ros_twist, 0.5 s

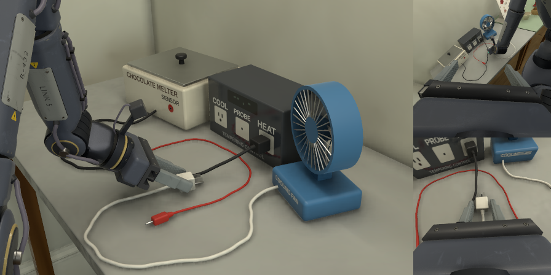R 495 -151 852, 64 -49 -59, -60 -80 0, 38. L 288 233 1211, 51 -73 -46, -86 -38 -34, 110. Camera -118 -667 1347, 71 53 -46, 58 -82 -4

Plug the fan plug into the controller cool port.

right_twist: {linear: {x: 0.000, y: -0.001, z: -0.007}, angular: {x: 0.01, y: 0.00, z: 0.00}}
right_gripper: {position: 0.038}
left_twist: {linear: {x: 0.000, y: 0.000, z: 0.000}, angular: {x: 0.00, y: 0.00, z: 0.00}}
left_gripper: {position: 0.110}
